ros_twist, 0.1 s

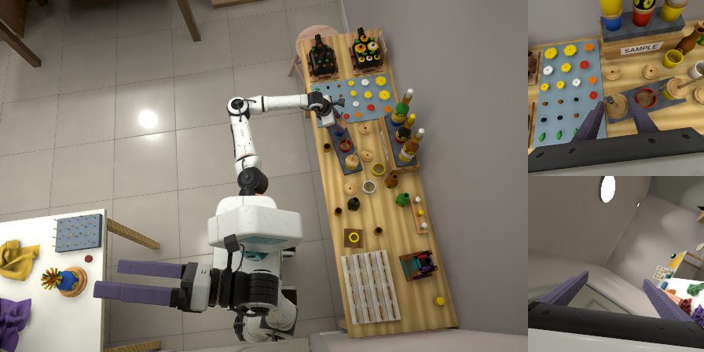R -105 -147 1023, -97 8 24, -20 36 -91, 128. L 401 590 108, 45 5 -89, 11 -99 0, 57. Base. Camera 224 -209 1694, -10 33 -94, 99 0 -10

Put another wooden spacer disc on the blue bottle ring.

right_twist: {linear: {x: 0.000, y: 0.000, z: 0.000}, angular: {x: 0.00, y: 0.00, z: 0.00}}
right_gripper: {position: 0.128}
left_twist: {linear: {x: -0.005, y: 0.002, z: -0.073}, angular: {x: 0.00, y: 0.00, z: 0.00}}
left_gripper: {position: 0.047}
cmd_vel: {linear: {x: 0.000, y: 0.000}, angular: {z: 0.00}}
